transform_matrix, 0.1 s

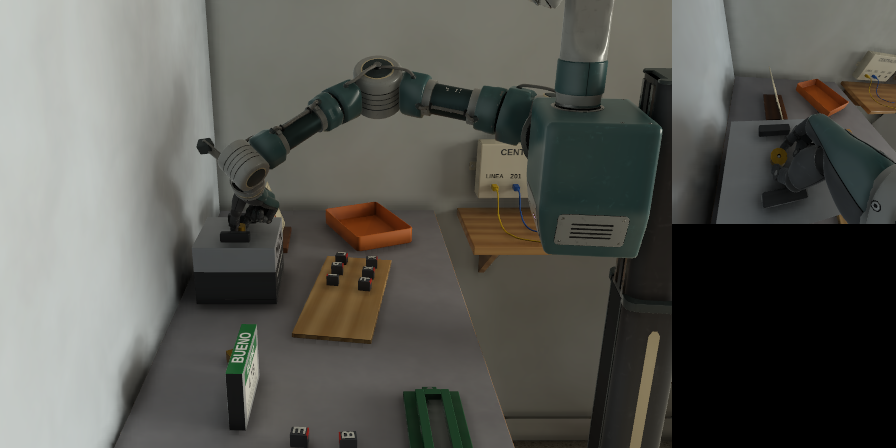R 665 -176 143, 39 -15 -91, -37 -93 0, 11, tips 15 28 124, 15 65 125, 6 44 71, -10 40 63, -21 39 57. Base. Camera 274 1168 690, 13 -92 -37, -99 -14 -1
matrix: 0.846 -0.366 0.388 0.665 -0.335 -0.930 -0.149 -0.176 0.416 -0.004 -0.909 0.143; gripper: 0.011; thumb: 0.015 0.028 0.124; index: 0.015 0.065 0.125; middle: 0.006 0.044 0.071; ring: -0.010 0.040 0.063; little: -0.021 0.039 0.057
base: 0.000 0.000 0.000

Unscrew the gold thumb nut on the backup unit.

matrix: 0.925 0.041 0.377 0.666 0.038 -0.999 0.016 -0.178 0.377 -0.001 -0.926 0.144; gripper: 0.000; thumb: 0.016 0.040 0.121; index: 0.017 0.054 0.122; middle: 0.006 0.044 0.069; ring: -0.010 0.040 0.060; little: -0.020 0.039 0.054
